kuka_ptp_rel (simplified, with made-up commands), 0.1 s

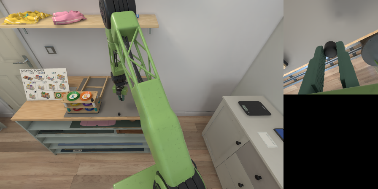R joints -2 48 116 0 16 39, 771 20 134, 0 0 -100, -61 -79 0, 21. Torso joints 816. Base. Camera 15 162 921, 66 -28 -69, -39 -92 0

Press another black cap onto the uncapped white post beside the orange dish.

PTP_REL {A1 -1.24, A2 0.00, A3 -1.99, A4 0.34, A5 1.99, A6 2.34}
GRIP(10.4)
